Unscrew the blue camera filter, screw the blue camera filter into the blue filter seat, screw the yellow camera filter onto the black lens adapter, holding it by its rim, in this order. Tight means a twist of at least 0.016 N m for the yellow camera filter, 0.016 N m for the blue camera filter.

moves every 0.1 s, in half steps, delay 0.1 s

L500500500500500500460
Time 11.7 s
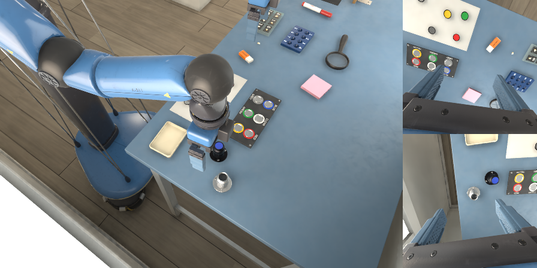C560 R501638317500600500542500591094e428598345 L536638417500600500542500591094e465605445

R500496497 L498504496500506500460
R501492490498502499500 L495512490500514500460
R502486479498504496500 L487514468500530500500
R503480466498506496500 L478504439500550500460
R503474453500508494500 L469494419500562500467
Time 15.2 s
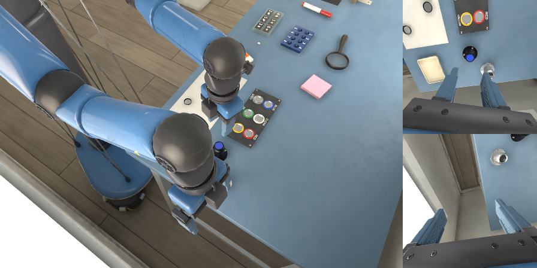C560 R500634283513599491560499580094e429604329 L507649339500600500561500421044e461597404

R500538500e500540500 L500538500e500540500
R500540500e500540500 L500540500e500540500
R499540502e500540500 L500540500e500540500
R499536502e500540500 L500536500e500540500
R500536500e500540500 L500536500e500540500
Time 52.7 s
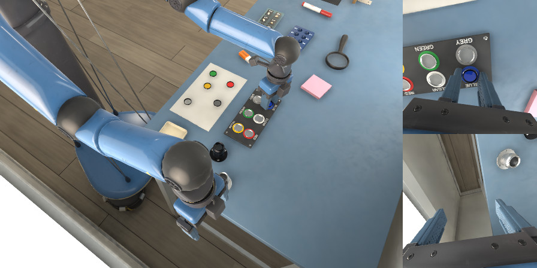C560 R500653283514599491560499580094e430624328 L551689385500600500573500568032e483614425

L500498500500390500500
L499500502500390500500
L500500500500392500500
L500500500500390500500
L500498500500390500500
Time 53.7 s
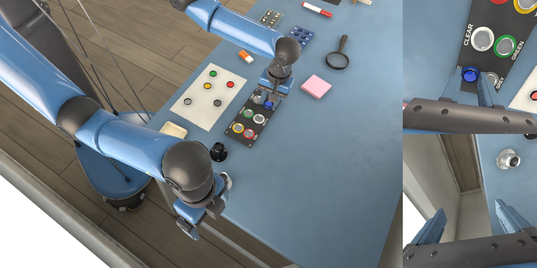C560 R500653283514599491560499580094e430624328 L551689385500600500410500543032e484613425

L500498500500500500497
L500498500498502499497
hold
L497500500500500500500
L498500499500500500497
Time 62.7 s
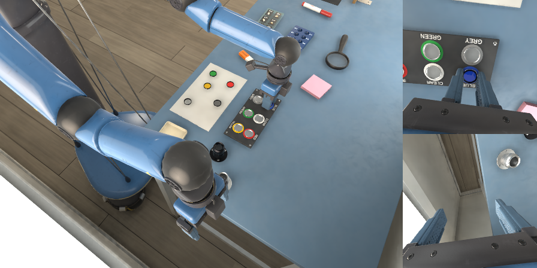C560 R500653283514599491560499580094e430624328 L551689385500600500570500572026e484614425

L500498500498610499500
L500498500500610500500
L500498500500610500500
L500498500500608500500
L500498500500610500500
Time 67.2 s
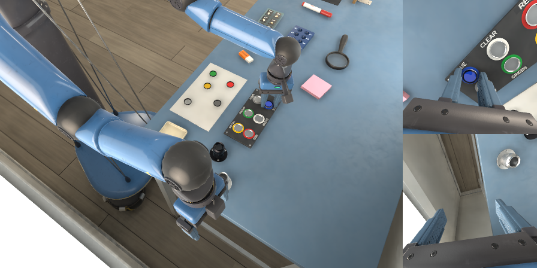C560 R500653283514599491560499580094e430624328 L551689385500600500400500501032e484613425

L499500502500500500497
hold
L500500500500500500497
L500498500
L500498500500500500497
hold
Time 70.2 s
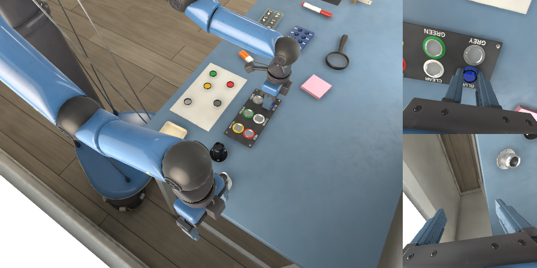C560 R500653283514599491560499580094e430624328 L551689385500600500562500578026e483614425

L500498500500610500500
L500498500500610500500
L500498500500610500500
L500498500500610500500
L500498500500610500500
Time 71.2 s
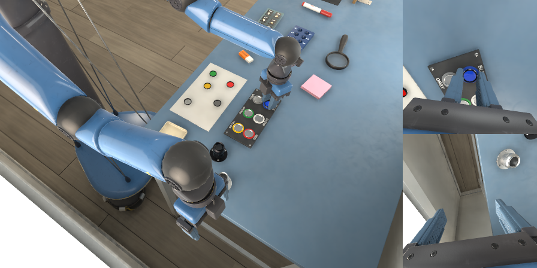C560 R500653283514599491560499580094e430624329 L551689385500600500537500407027e483614425

L498500499500602500510
L498500499500564500500
hold
hold
L499500502500500500500
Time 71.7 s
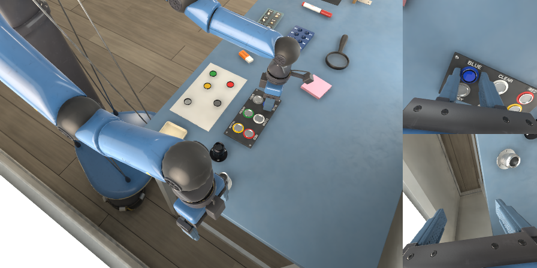C560 R500653283514599491560499580094e430624328 L551689385500600500468500405037e483614425

hold
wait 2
R500494500 L500494500
R500482500e500482500 L500480500e503480500
R499468502e499468502 L499468502e503462500
R497464500e497462500 L499462502e503458500
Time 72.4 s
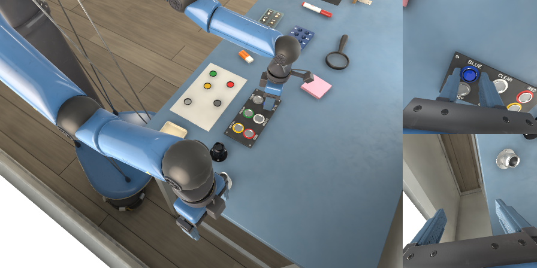C560 R500651283513599491560499580094e430622328 L551687385500600500468500405037e483613425

R497472500e500472500 L499472502e500470500
R499486502 L500486500e500486500
hold
L500500500
hold
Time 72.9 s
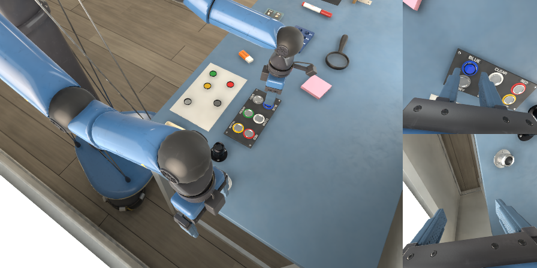C560 R500645283514599491560499580094e430616329 L551681385500600500468500405037e483606425

hold
L489498504500488500500
L479498509500472500500
L466502513500450500500
L453502518500430500500
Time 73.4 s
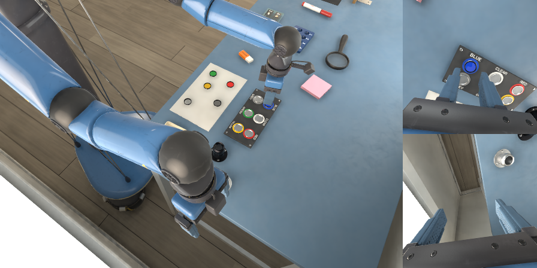C560 R500645283514599491560499580094e430616329 L549681386500600500478500402037e481611426

L443502525500416500500
L437502528500406500500
L434502528499402502500
L433502527500402503500
L434504525502402501500
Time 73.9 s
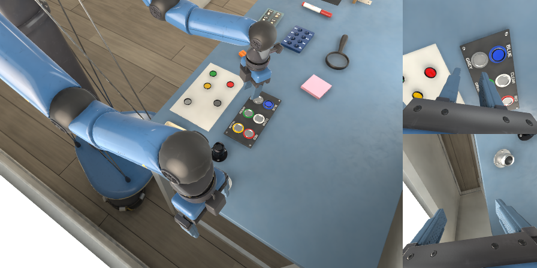C560 R500645283514599491560499580094e430616329 L534682392501600499555499416037e465629434

L434504525502402501500
L434502525499404502500
L434502528499404502500
L434502528502404501500
L436502527502404501500
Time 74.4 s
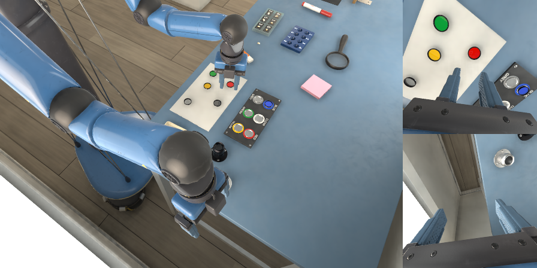C560 R500645283514599491560499580094e430616329 L515682399501600499600499494037e450640443

L441504523502408501500
L449506520499418502500
L462510515499432502500
L475512511502446501500
L486512507502462501500
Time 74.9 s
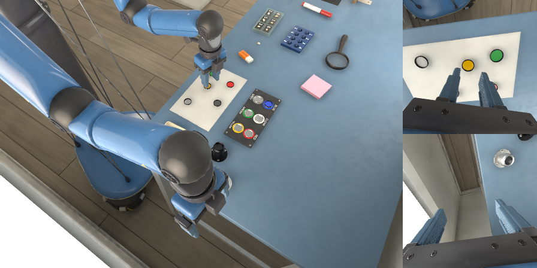C560 R500645283514599491560499580094e430616329 L501684405500600500574500568037e437645450

L493510502500476500500
L497506500500488500500
hold
hold
hold
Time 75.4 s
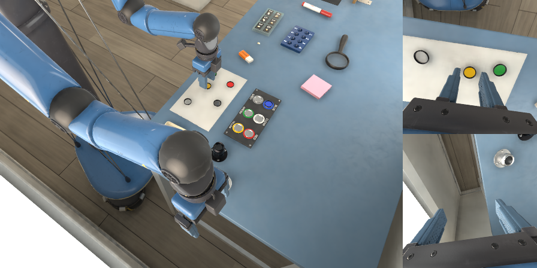C560 R500645283514599491560499580094e430616329 L499686406500600500558500582037e435646451

L500506500
L501514498
L501518498
L500514500
L499510502
L500506500
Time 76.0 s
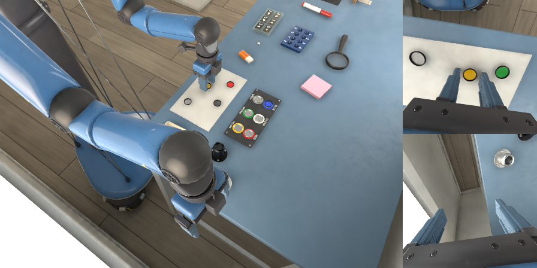C560 R500645283514599491560499580094e430616329 L499689406500600500558500581037e435646451

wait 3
L499500502500500500497
L499500502500500500497
hold
hold
L500498500500500500497
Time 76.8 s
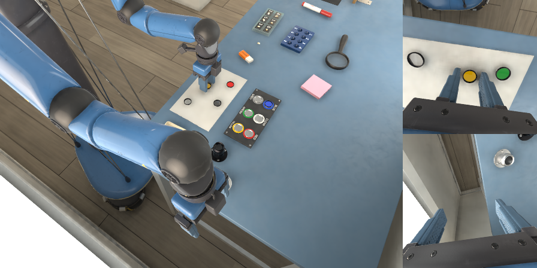C560 R500645283514599491560499580094e430616329 L499690406500600500558500581035e435646451

L500498500500500500497
L500500500500500500497
L500500500500500500497
L500500500500500500497
L500500500500500500496
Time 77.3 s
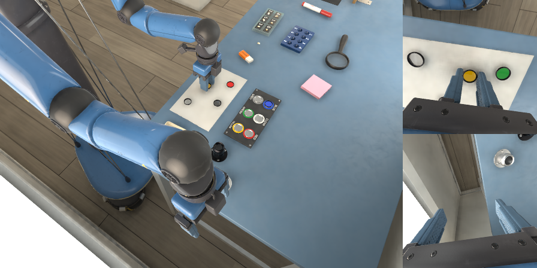C560 R500645283514599491560499580094e430616329 L499690406500600500558500581028e435646451

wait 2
L500498500500500500497
L500496500500498500497
L499484502500494500497
L500470497500482500497
L503454481498454499497
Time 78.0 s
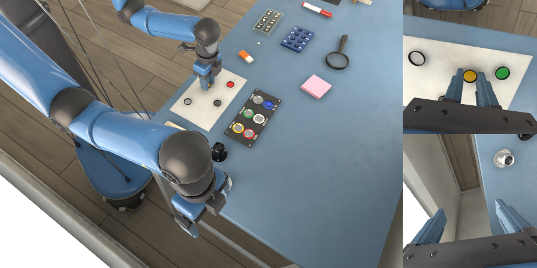C560 R500645283514599491560499580094e430616329 L499689406500600500556500583026e435646451

L504446461500426500497
L509454434500408500497
L512466408500400500497
L514468399500398500497
L514466399500398500497
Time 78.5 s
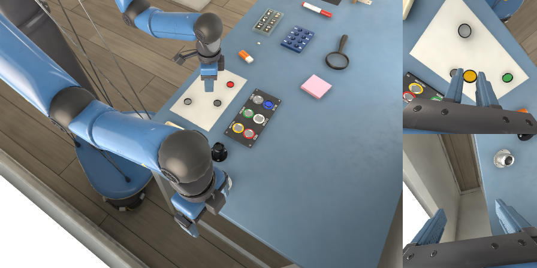C560 R500645283514599491560499580094e430616329 L501677392500600500490500599026e443642442

L513470398499398502497
L513478398497398500497
L514488397498398499497
L512496395498400499497
L513498398498404499497
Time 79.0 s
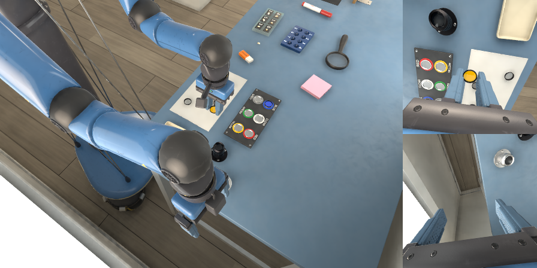C560 R500645283514599491560499580094e430617329 L505671364500600501412499548026e454630422

L512500405498410499497
L511504425498422499497
L508510447498438499497
L505514470498456499497
L502514486498472499497
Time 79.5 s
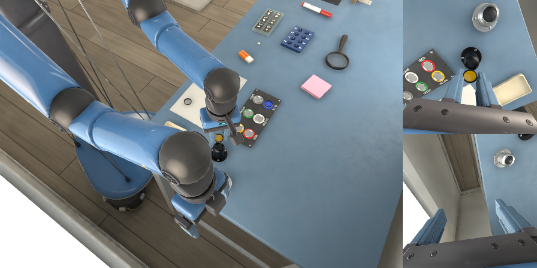C560 R500645283514599491560499580094e430617329 L507672341500600501404500472026e460612405

L501508496498486499497
L500502500498496499497
hold
hold
L502504501
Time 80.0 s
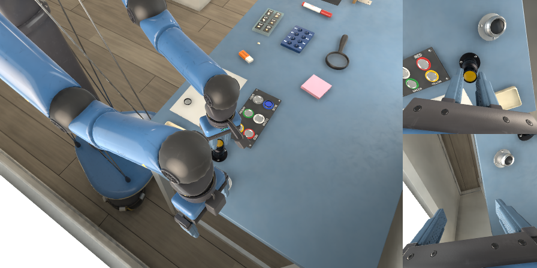C560 R500645283514599491560499580094e430616329 L507674339500600500409500460026e461611404

L502510501
L502512501
L500512500500500500497
L500510500
L499508502500500500497
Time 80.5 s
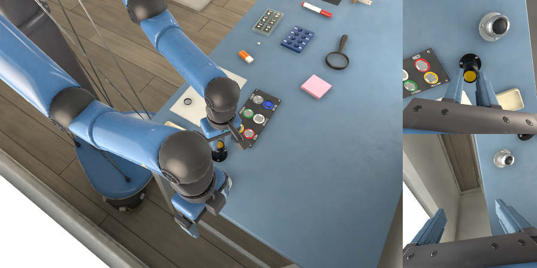C560 R500645283514599491560499580094e430616329 L508676339500600500409500460026e461610404

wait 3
R500500500
hold
L500500500500500500497
L500500500500500500497
L502500501500500500497
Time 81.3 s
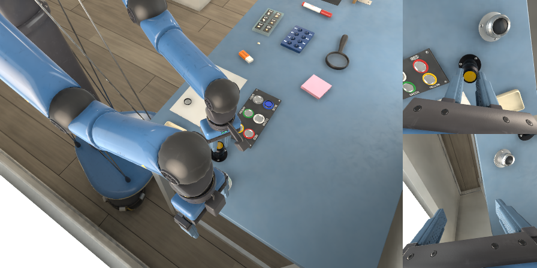C560 R500645283514599491560499580094e430616329 L508677339500600500409500460026e461610404

L502500501500524500497
R500498500 L502500501500570500497
L502500501500600500500
L502500501500608500500
L502500501500610500500
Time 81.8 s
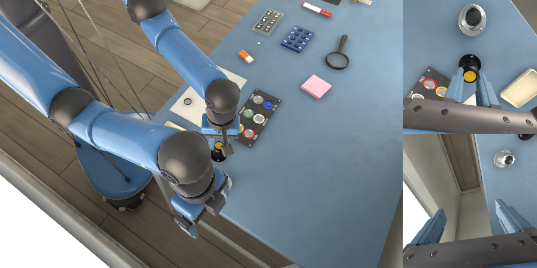C560 R500645283514599491560499580094e430616328 L508677339500600500401500514026e461610404

L502500501500610500500
L500500500500610500500
L502500501500608500500
L502500501500610500500
L502500501500610500500
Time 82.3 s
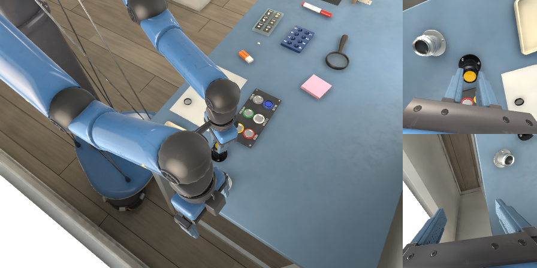C560 R500645283514599491560499580094e430616328 L508677339500600500462500593026e461610403

L502500501500610500500
L502500501500610500500
L502500501498610499500
L502500501498608499500
L502500501501610498500
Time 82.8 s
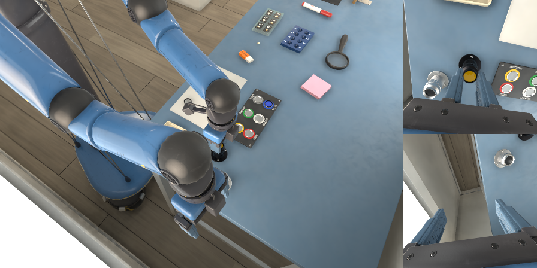C560 R500645283514599491560499580094e430616328 L508677339500600499562501579026e461610404

L502500501501610498500
L502500501500610500500
L502500501500610500500
L502500501500610500500
L502500501500610500500
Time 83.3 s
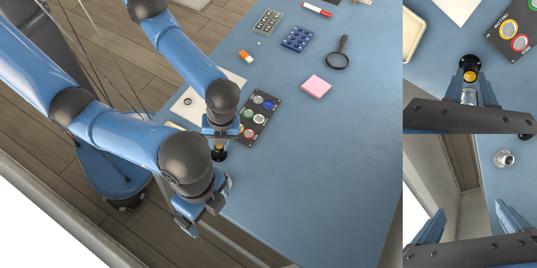C560 R500645283514599491560499580094e430616328 L508677339500600500599500486026e461610403

L502500501498608499500
L502500501498608499500
L502500501501610498500
L502500501501610498500
L502500501500610500500
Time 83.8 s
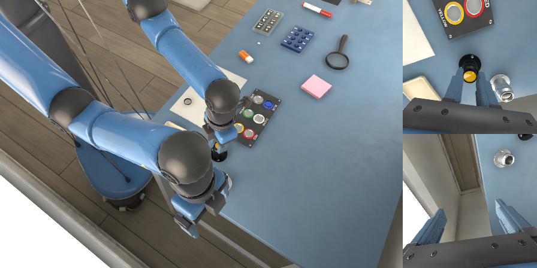C560 R500645283514599491560499580094e430616328 L508677339500600500538500407026e461610403

L502498501500610500500
L502498501498610499500
L502498501498610499500
L502498501500584500510
L500498500500540500506
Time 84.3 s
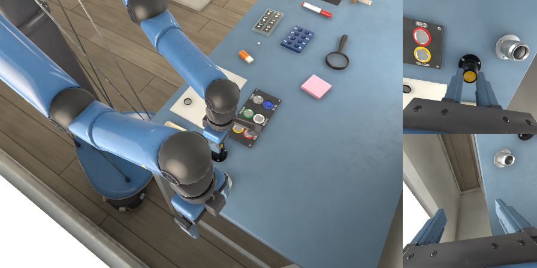C560 R500645283514599491560499580094e430616328 L508677339500600500440500420026e461610404

hold
hold
hold
L500500500
L500500500500476500500
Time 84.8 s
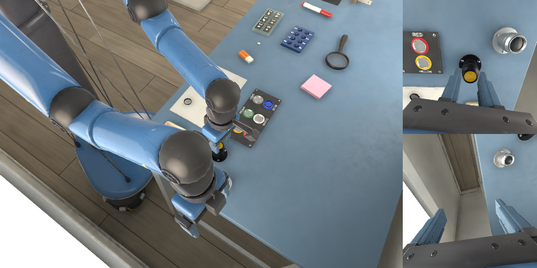C560 R500645283514599491560499580094e430616329 L508677339500600500433500426032e461610404

L500498500500430500500
L499498502500400500500
L499500502500392500500
L500500500500390500500
L500498500500390500500
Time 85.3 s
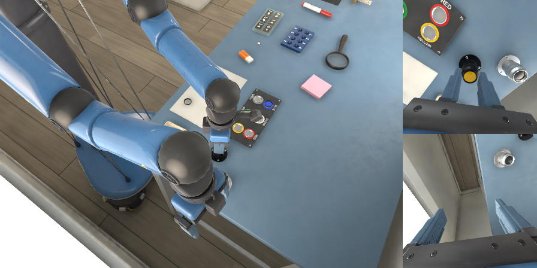C560 R500645283514599491560499580094e430616328 L508677339500600500503500400032e461610404

L500498500500390500500
L497500500502390501500
L497500500502392501500
L500500500500392500500
L500500500500390500500
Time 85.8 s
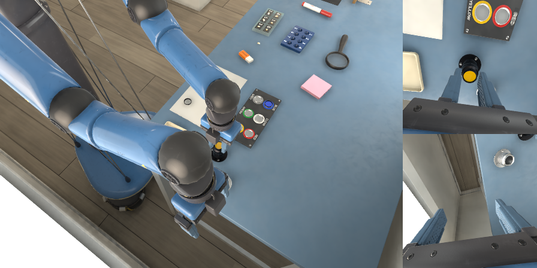C560 R500645283514599491560499580094e430616328 L508677339500600500588500452032e461610403

L500498500500390500500
L500498500500390500500
L499500502500390500500
L499500502500390500500
L500500500500390500500
